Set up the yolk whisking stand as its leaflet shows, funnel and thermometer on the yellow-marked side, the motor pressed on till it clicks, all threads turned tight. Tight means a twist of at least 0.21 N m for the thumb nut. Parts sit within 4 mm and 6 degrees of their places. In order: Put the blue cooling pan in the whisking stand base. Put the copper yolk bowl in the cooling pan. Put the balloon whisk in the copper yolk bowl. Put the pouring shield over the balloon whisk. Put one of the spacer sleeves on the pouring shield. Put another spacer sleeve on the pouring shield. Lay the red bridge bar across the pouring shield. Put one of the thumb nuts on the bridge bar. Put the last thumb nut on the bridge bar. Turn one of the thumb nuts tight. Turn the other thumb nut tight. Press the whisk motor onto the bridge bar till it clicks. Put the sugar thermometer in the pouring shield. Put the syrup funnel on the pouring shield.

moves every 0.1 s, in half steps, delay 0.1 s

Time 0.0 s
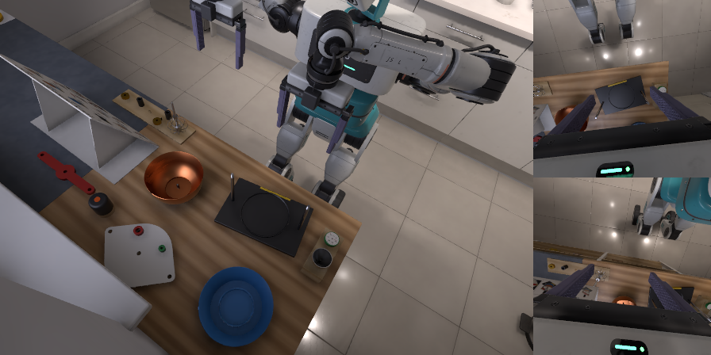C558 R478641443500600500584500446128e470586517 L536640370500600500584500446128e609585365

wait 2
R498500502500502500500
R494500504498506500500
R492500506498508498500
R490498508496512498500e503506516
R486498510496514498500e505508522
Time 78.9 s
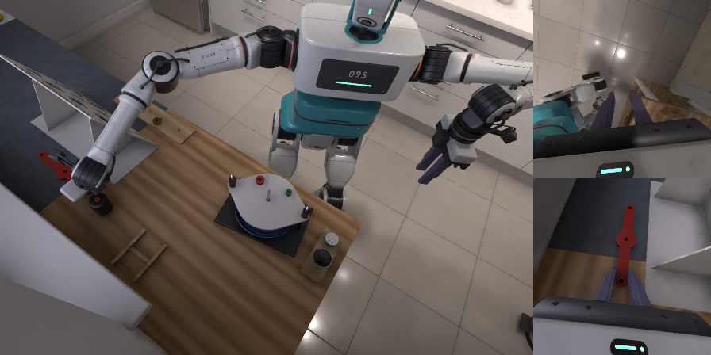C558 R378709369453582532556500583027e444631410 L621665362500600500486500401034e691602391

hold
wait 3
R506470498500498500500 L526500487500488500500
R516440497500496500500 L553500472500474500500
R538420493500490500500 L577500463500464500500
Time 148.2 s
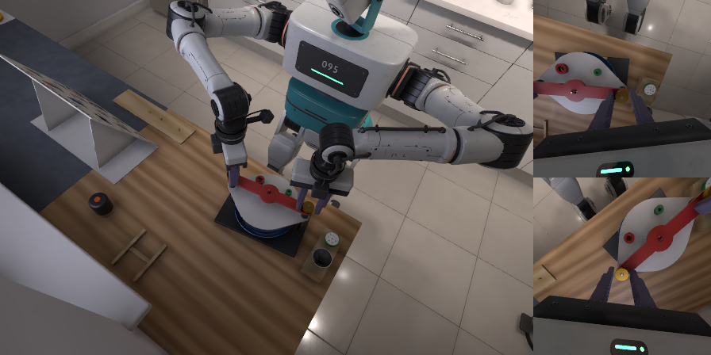C558 R491673360500600500535500406038e460608428 L542673337500600499600500491038e616599338

R500500500500388500500e500508496 L498498500500390500500
R500500500500388502500 L500500500500390500500e498478512
R502500500500388502500 L500500500500388502500
R500500500500396500500 L500500500500396502500
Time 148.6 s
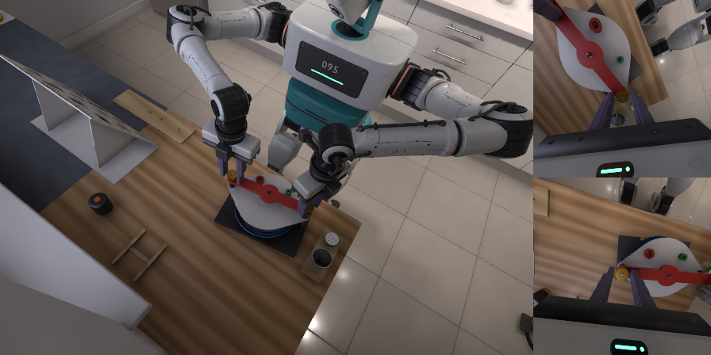C558 R491673360500600500593500464038e459610428 L541673337501600500573500568038e615594340

R498500500500436500500 L500500500500436500500e498484508
R500500500500478500500 L500500500500478500500
hold
L502500500500500500500
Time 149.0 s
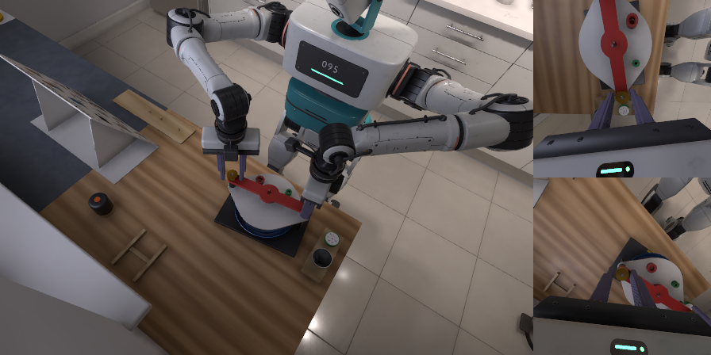C558 R491673360500600500600500502038e459612428 L541673338500600500541500591038e615591342

hold
R498500500500500500479 L500500500500500500479
hold
R500500500
hold
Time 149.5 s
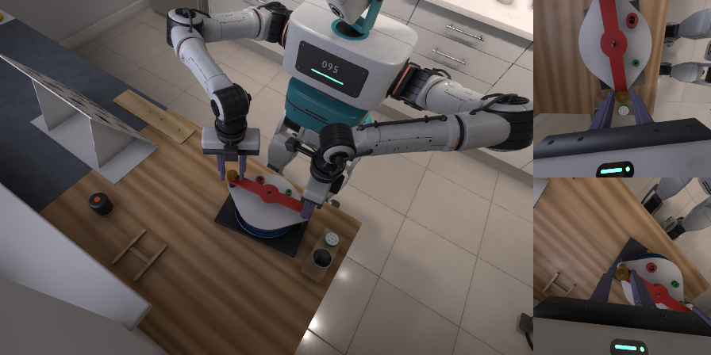C558 R491673360500600500600500502038e459612428 L542673338500600500541500591027e615591342

hold
hold
R500500500500508500500 L500500500500508500500
R500500500500548500500 L500500500500548500500
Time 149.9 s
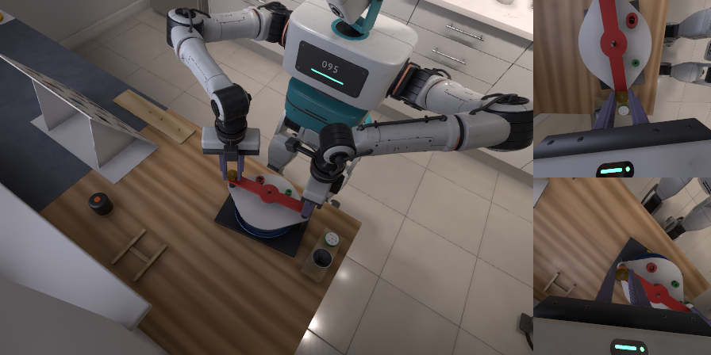C558 R491673360500600500600500502027e459612428 L541673338500600500542500591027e615591342

R500500500500590500500 L500500500500590500500
R500500500500608500500e504484502 L500500500500610500500e502520490
R500500500500612500500 L500500500500614500500
R500500500500614500500 L500500500500614500500
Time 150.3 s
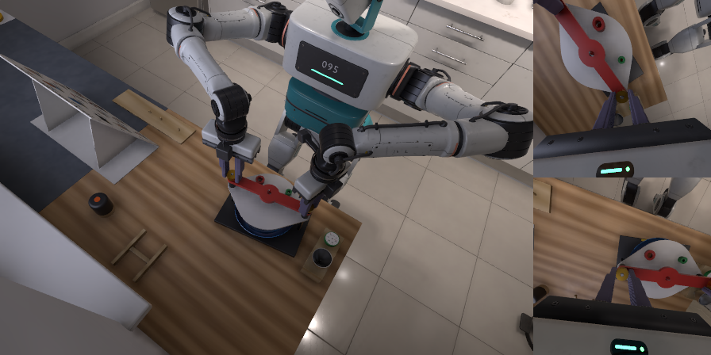C558 R491673360500600500586500449027e459610428 L541673338500600500583500555027e616594340

R502500500500614500500 L500500500500612500500e502520490
R502500500500614500500 L500500500500612500500
R502500500500614500500 L500500500500614500500e500518492
R502500498498612500500 L500500500500614500500
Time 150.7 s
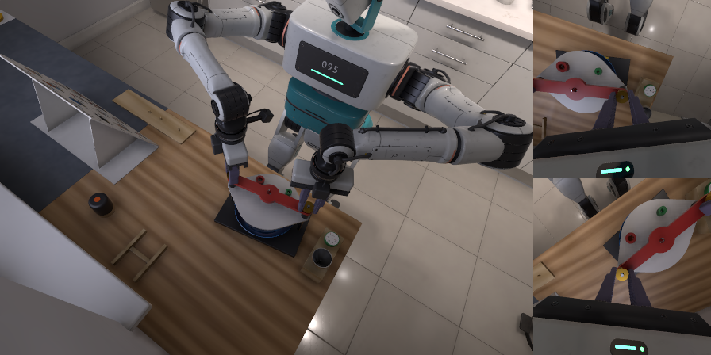C558 R491673360500600500507500400027e460607428 L541673338500600500593500464027e616600337

R502500498498612500500e506480504 L502500500500614500500e500516494
R502500498498614500500 L502500500500614500500
R502500498498614500500 L502500500500614500500
R502500498498614500500 L502500500500612500500e498512496
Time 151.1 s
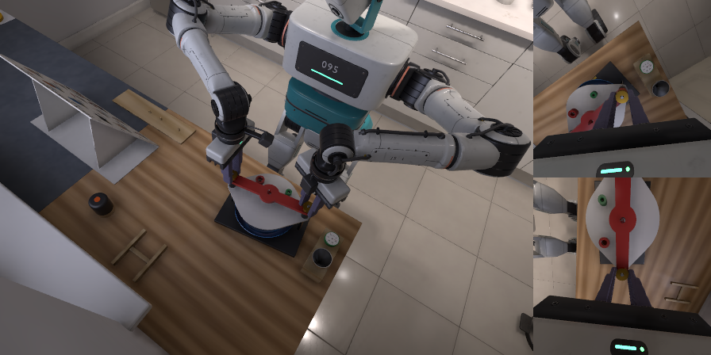C558 R491673360500600500438500422027e461604429 L541673338500600500543500410027e617603336

R502500498498614500500 L502500500500612500500
R500500498498614500500e508478504 L502500498500614500500
R500500498498612500500 L502500498500614500500
R500500498498614500500 L502500498500614500500e498512496
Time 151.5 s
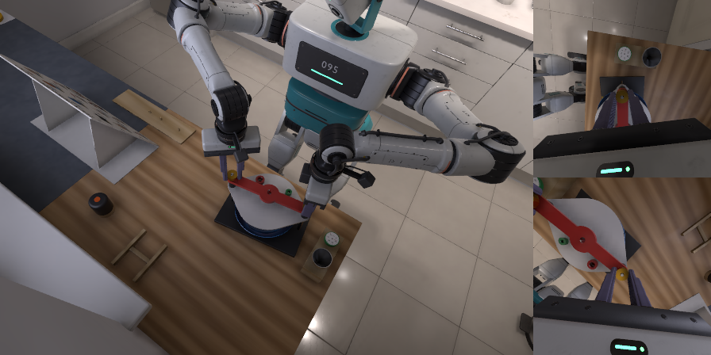C558 R491673360500600500400500496027e463600429 L541673338500600500461500408027e616607335

R500500498498606500500 L502500498500606500500
R500500498500566500500 L502500498498566500500
R500500498500526500500 L502500498498524500500
hold
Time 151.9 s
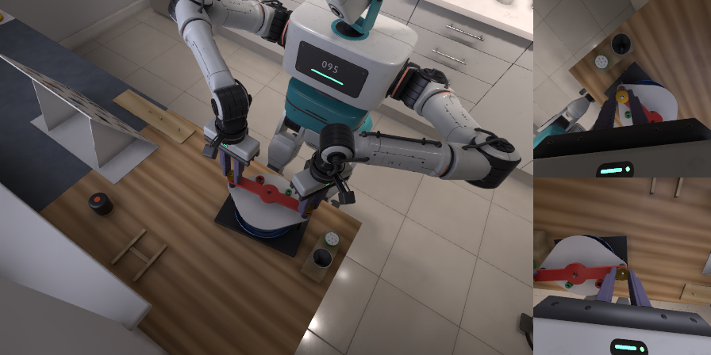C558 R491673360500600500420500560027e464597430 L541673338500600500411500455027e616609334

hold
R500500498500552500500 L502500498500550500500
R500500498500600500500e514476502 L502500498500598500500e500508498
R500500498500618500500 L502500498500616500500
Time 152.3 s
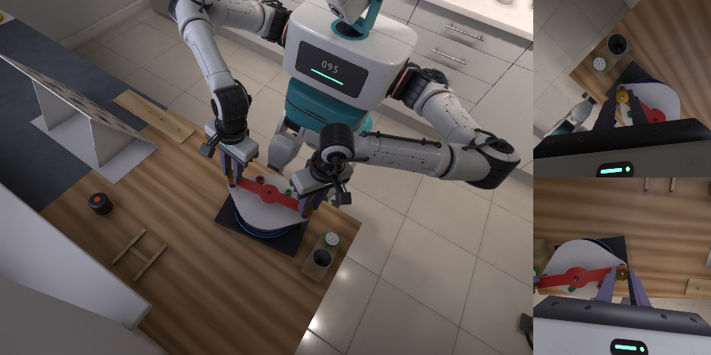C558 R491673360500600500431500572027e465596430 L541673338500600500405500470027e616610334

R500500498500612500500 L500500498500610500500
R502500498500570500500 L500500498500570500500
R502500498500526500500 Le500494502
L500500498500508500500
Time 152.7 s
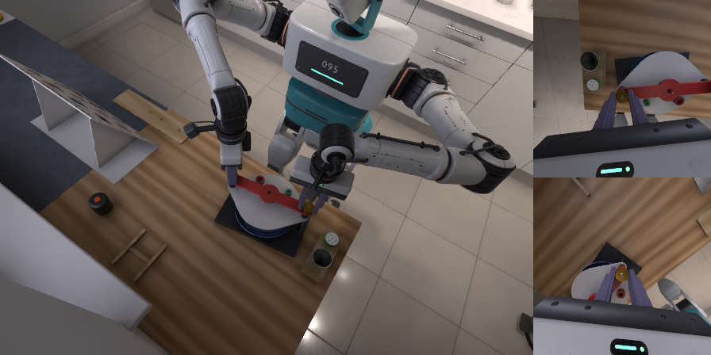C558 R491673360500600500496500600029e467592430 L541673338500600500408500538027e616613333

hold
hold
R500500498500546500500 L500500498498552500500
R500500498500596500500 L500500498500600500500
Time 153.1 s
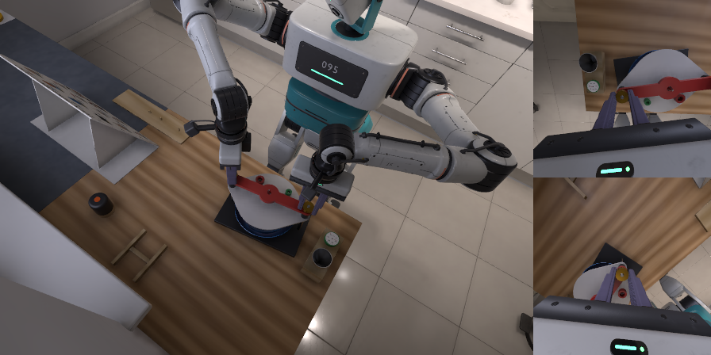C558 R491673360500600500498500600028e468592430 L541673338500600500408500540027e616612333

R500500498498616500500 L502500500500618500500e500514496
R500498498498610500500 L502500500500610500500
R500498498500570500500 L502500500500570500500
L500500498500526500500
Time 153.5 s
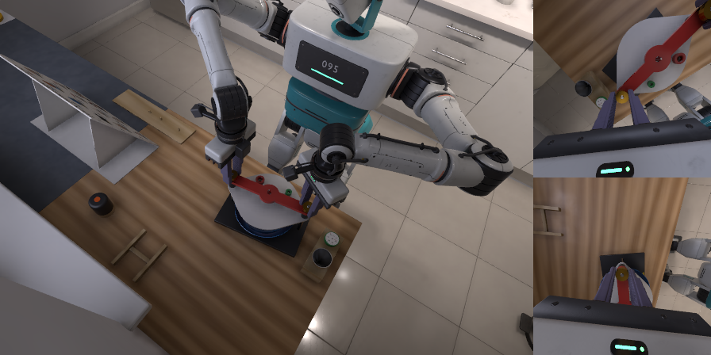C558 R491673360500600499567501574029e471587430 L541673338500600500462500593028e616615332

hold
R500500500500500500500
hold
R500500500500500500515 L500500498500502500515
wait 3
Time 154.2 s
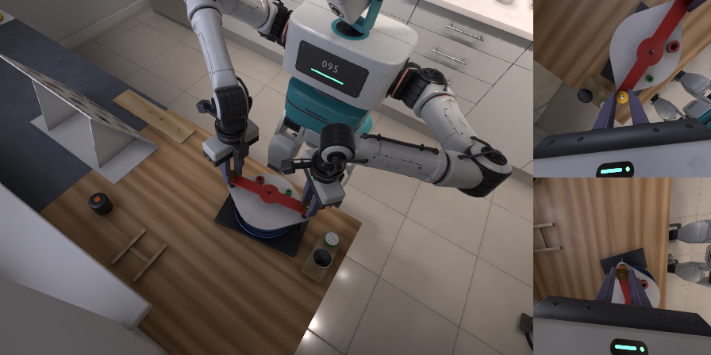C558 R491673360500600500575500566027e472586430 L541673338500600500472500596027e616615332

hold
hold
hold
hold
R496472500500498502536 L500476500500498500500e498482504
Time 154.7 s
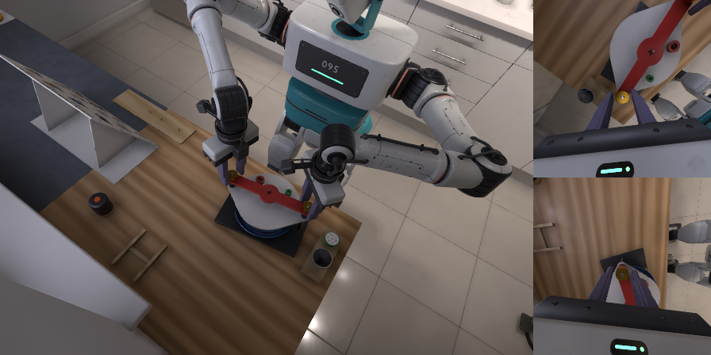C558 R491673360500600500575500566042e472586430 L541673337500600500473500596042e616615332

R486444498502494502500 L500454500500494500500
R462440493504484504500 L502456498500478500500
R433458486508474508500 L502474492500460500500
R409478481510464512500 L501486482500444500500
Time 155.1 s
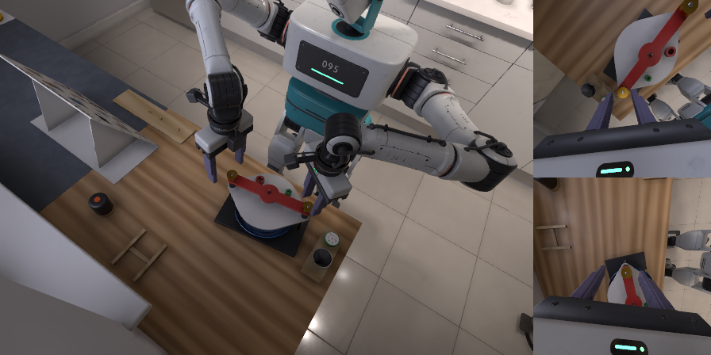C558 R485663359498600501569501572078e472585431 L542665337500600500462500592042e616611333

R395494480510460514500 L503492474500432500500e502486504
R389510484509458516500 L505496472500428500500
R389522486509456516500e487540482 L507500472500430500500
R394536488507454518500e480540489 L511504474500430500500
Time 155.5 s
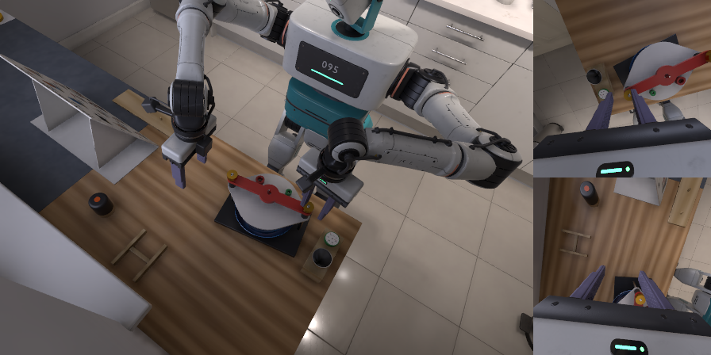C558 R463663355487599506544500590078e472591426 L543664332500600500422500563042e617609334

R398548491505454520500e474536499 L515504475500428500500
R402556497503454520500e464538511 L519504477500428500500
R404560499501454520500e461534519 L519504481500430500500
R402560499499452520500e459528529 L522502485500430498500
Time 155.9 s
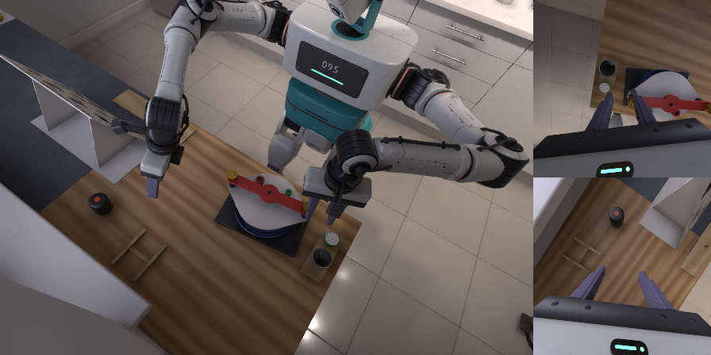C558 R441673353472596503511500599078e467600425 L546665326500600500401500514042e620609334

R402554501499452520500e455532536 L524500487500432498500
R400544503497452520500e452534546 L522498489498440500500
R402534505495452518500e454528550 L518498491498450500500
R414526507495458516500 L512498496500466500500
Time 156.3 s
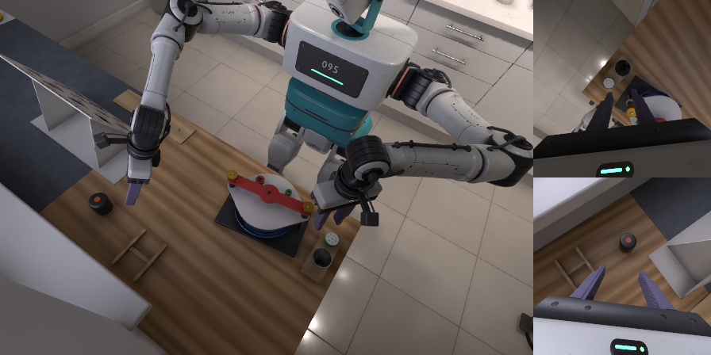C558 R419684354460591490475500597078e457607432 L551665324500600499406500466042e624608334

R430520504494466514500 L508500498502480500500
R450512502496478510500
R470508501496486504500 L500500500500498500500
R486504500498494502500
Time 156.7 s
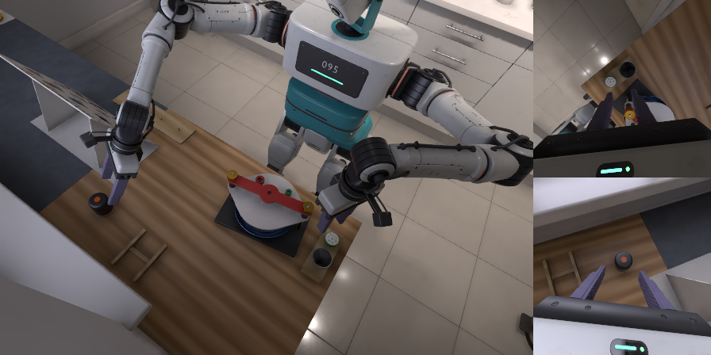C558 R406688354456587478454500589078e451611441 L552665323500600500411500454042e626608335

hold
hold
hold
hold
R492520494
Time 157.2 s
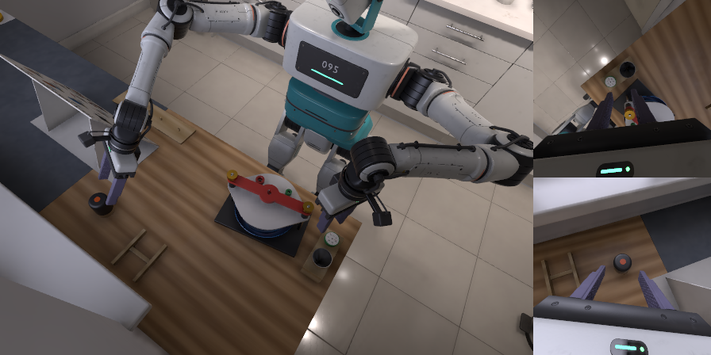C558 R405688355456586477453500588078e450612442 L552664323500600500411500454042e626608335

R482542489
R476554487
R474552487
R476548487
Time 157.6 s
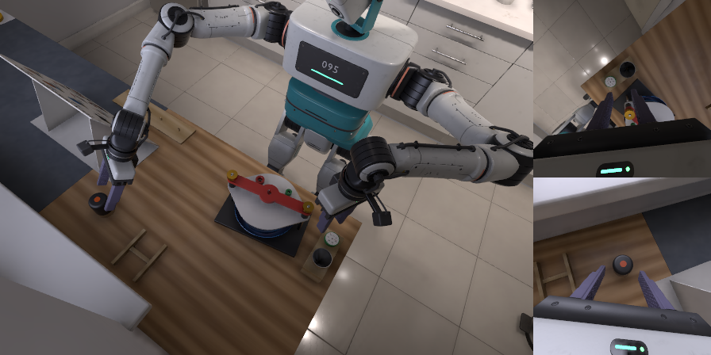C558 R401696353456587477453500588078e451617438 L552664323500600500411500454042e626608335

R478544489
R482534489
R488524492
R494512496
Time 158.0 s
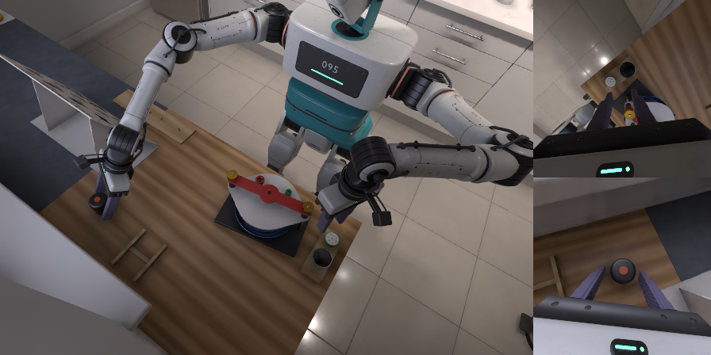C558 R397705350456587477453500588078e453625433 L552664323500600500411500454042e626608335

hold
hold
hold
R500498500500500500460
R500500500500500500460
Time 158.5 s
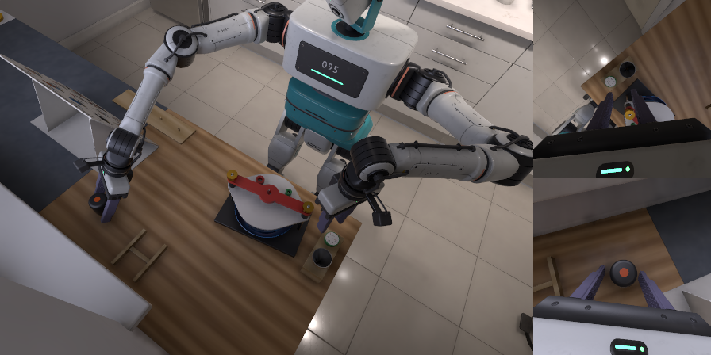C558 R396707350456586477453500588078e453627432 L552664323500600500411500454042e626608335

R500500500500500500460
R500500500500500500460
R500500500500500500460
R500500500500500500490
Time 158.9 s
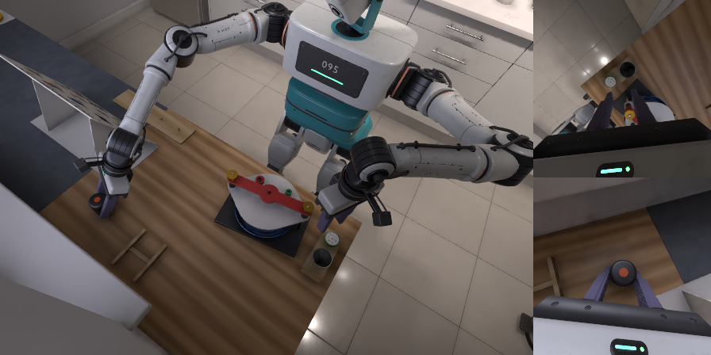C558 R396707350456586477453500588051e453627432 L552664323500600500411500454042e626608335

R500500500500500500490
R500500500500500500490
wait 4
R508476500
R520452499500498500500
R544438501500496500500
R570440502500494498500
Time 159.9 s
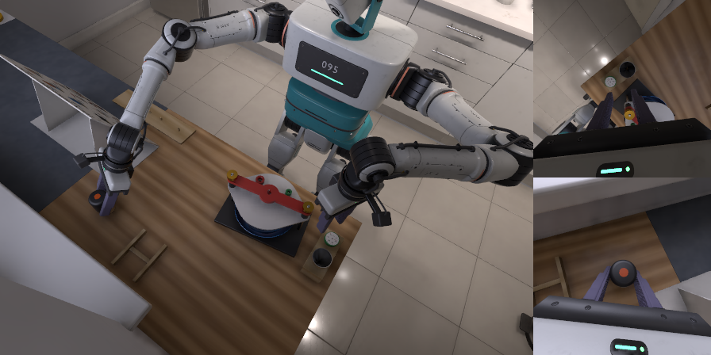C558 R401699350456586476452500588051e452620435 L552664323500600500411500454042e626608335

R588444501500492498500
R594448501500488500500e501442526
R598452501500486500500
R600454501500486498500
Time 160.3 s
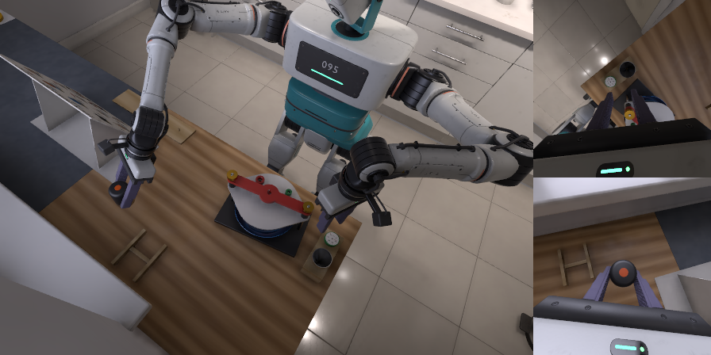C558 R418688350457586472446500584051e451611440 L552665323500600500411500454042e626608335

R600456499502484498500
R600456499502482500500
R600456499500480500500
R600456497500478498500
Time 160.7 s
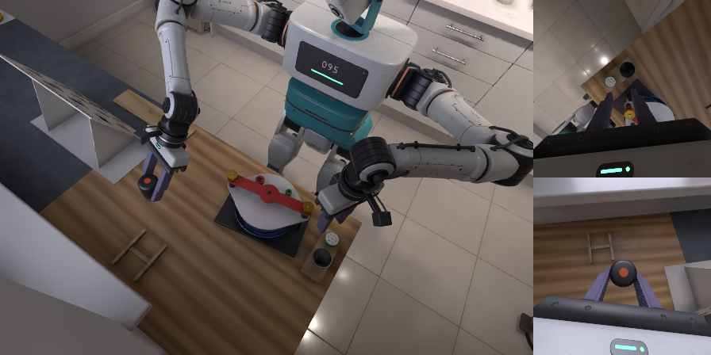C558 R439679350461586468436500577051e453602443 L552664323500600500411500454042e626608335

R600454495500478498500e516466501
R602454495500476500500e520464497
R602454495502474500500e520468495 L502500500
R600456493502474498500e520474493
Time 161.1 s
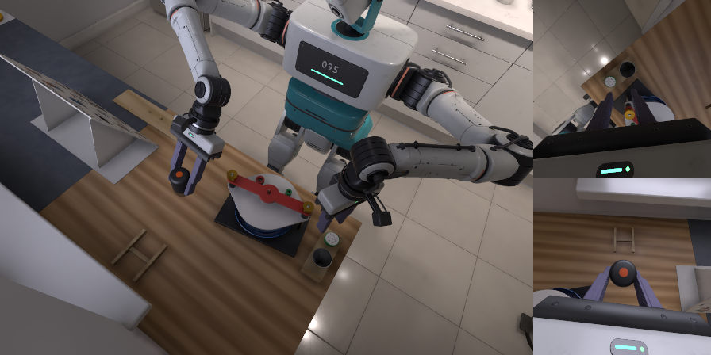C558 R464668350468586461422500562051e457593444 L552664323500600500411500454042e626608335

R602462493500474498500e520478489
R604468493500472500500e522478487
R608476494500470500500
R608482494500470500500
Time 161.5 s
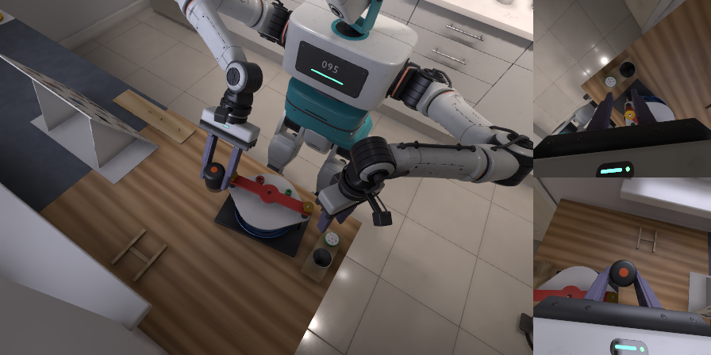C558 R483661348476586456412500547051e460590442 L552664323500600500411500454042e626608335

R608488494500468500500
R606490494500468498500
R590494497500472498500
R572494498500478500500
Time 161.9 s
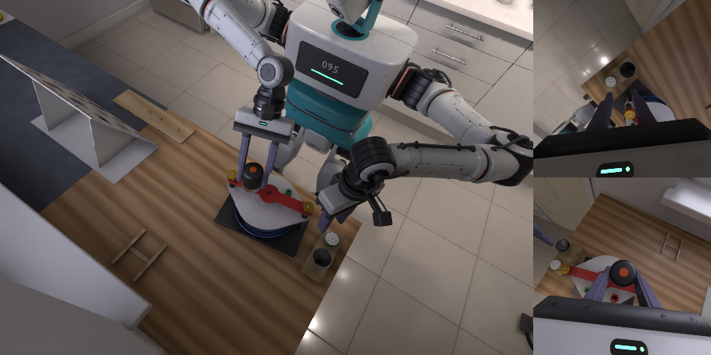C558 R506659347487587452403500526051e466587436 L552664323500600500411500454042e626608335

R550496498500484500500e516492487
R532498499500490498500
R514498500
hold
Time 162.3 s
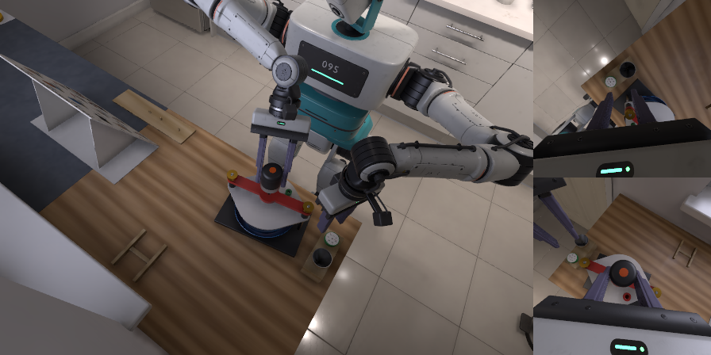C558 R516658347493587451401500515051e469586433 L552664323500600500411500454042e626607335

hold
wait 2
R500520498496500502500
R500540498494500502500
R500542498496500502500
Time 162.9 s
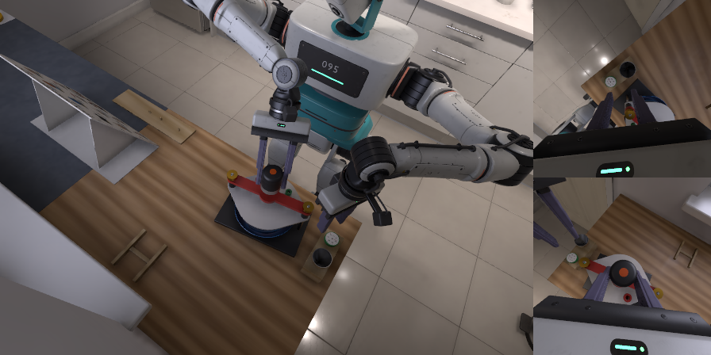C558 R516663347492586449401500515051e469588432 L552664323500600500411500454042e626608335

R500530498
R500526500498500500500
R500526502
R498524500
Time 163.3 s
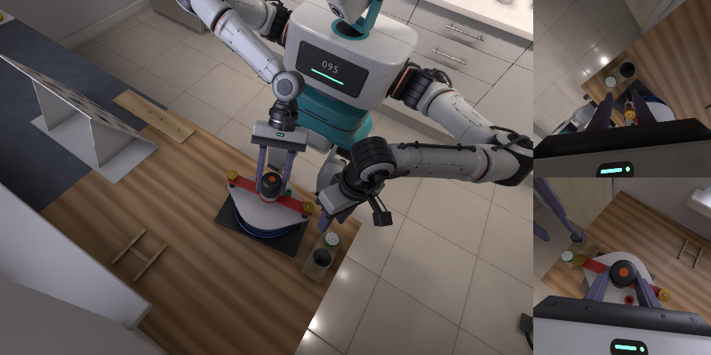C558 R516669347491585448401500515051e469589431 L552664323500600500411500454042e626608335

R498526502
R498528502
hold
hold
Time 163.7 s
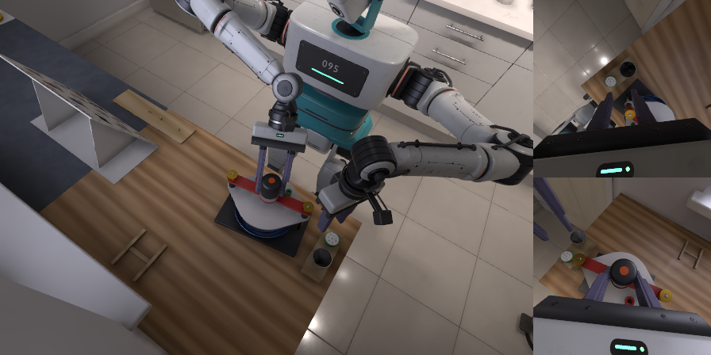C558 R516669347492584446401500515051e468590430 L552664324500600500411500454042e626607335

hold
R500512502
R500502502
R500496502
R500490502
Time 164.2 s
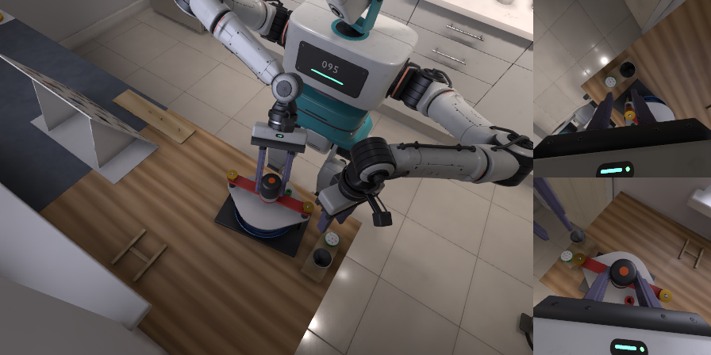C558 R516669347492585447401500515051e468590430 L552665323500600500411500454042e626608335

Re506490502
hold
hold
hold
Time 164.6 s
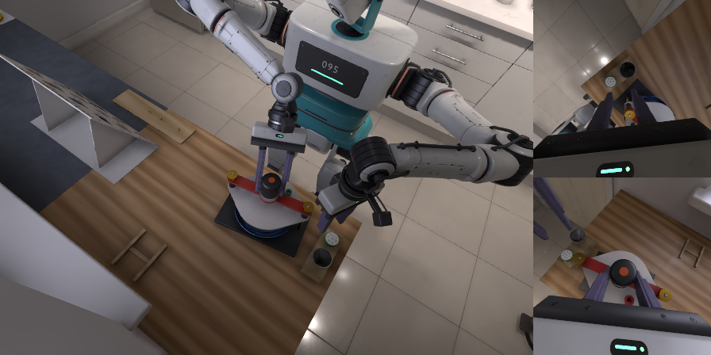C558 R516669347492585448401500515051e469590431 L552664323500600500411500454042e626608335

R500494498500500500519
R500498498
hold
hold
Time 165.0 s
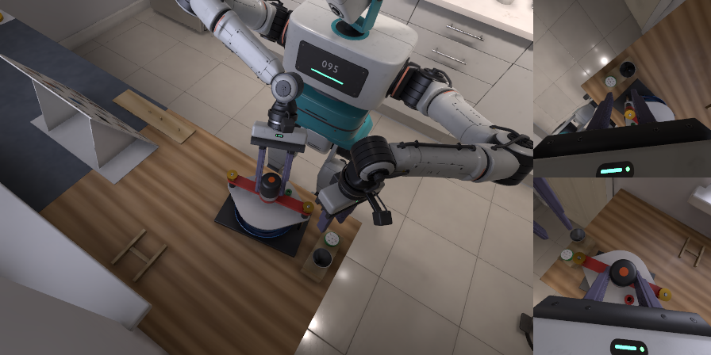C558 R516669347492585448401500515053e469590430 L552664324500600500411500454042e626607335

R500504502
hold
hold
hold
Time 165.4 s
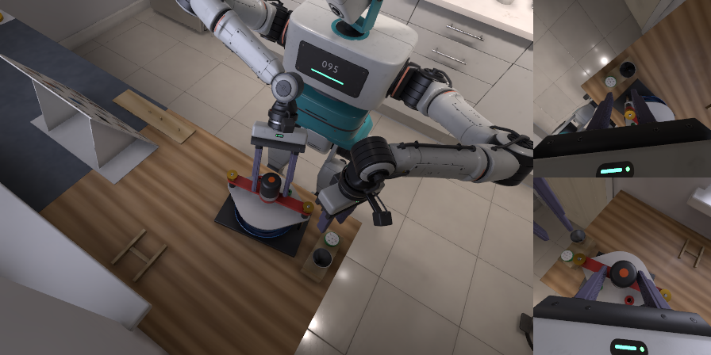C558 R516669347492585448401500515070e469590430 L552664323500600500411500454042e626607335

hold
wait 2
R503474516 L512524502500508500520
R505448532500502500500 L524548505500516500500
R505430544504506500500 L534564509500522500500
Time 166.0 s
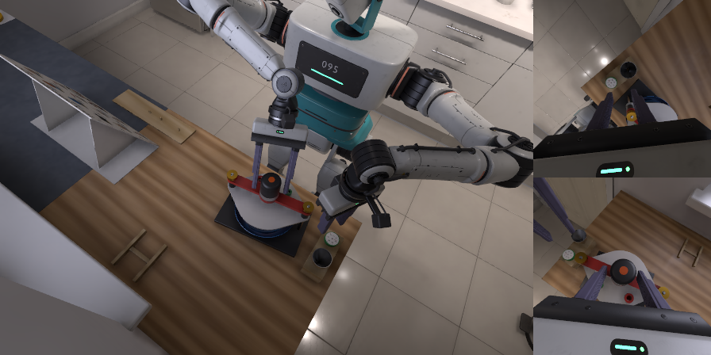C558 R516665349492585448401500515070e468589432 L554668324500600500409500458042e627609334

R502430552510510500500 L534570509500524500500
R486446563518520495500 L532564507500522500500
R466472573526528493500e495480536 L526550505500518500500e526516503
R444506574532534489500e483498531 L516534503500512500500
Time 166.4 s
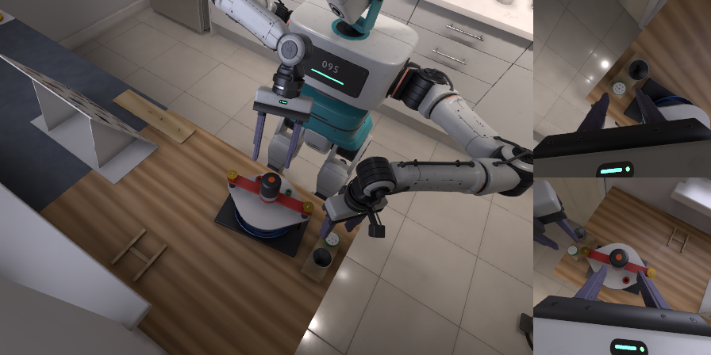C558 R515653361488589457403500526070e468582440 L561682325500600500404500473062e635616334

R428536568536538487500e471518523 L510520502500506500500
R420552563535540483500 L504510502
R424552561533540481500 L500504500
R436538560527534483500
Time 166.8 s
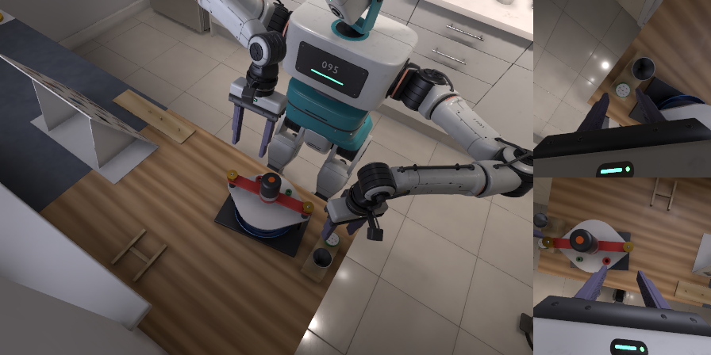C558 R499660376491598484415501552070e462585446 L563686326500600500403500477062e638617335

R450520554522526485500
R465510539514518490500
R479506523510512494500
R490502510
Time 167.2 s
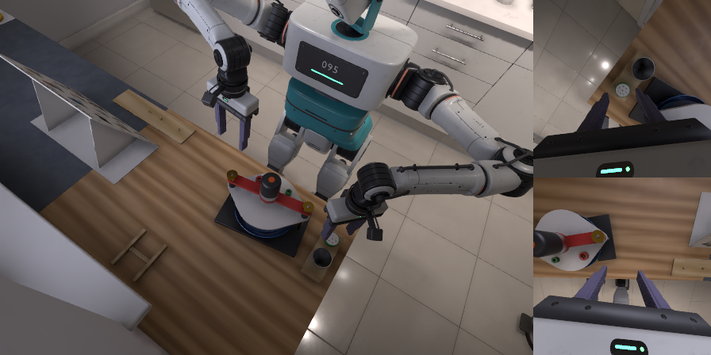C558 R490664386499600498425501566070e455591452 L563686326500600500403500477062e637617335

hold
hold
R500500500
L500504500
L500520500
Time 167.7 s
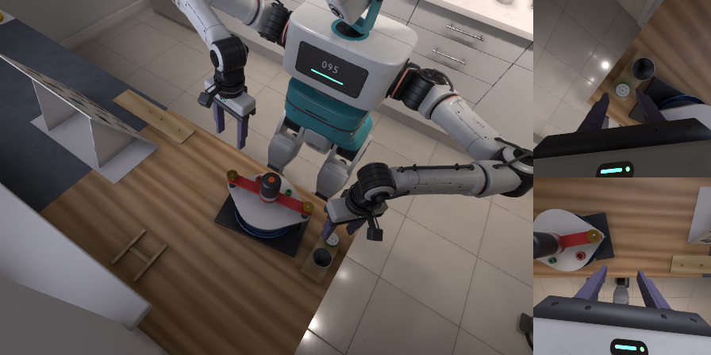C558 R489665386500600500426500567070e454592453 L563686326500600500403500477062e637617334

L500540500
L500548500500502498500
L500544500
L500534500500500500500
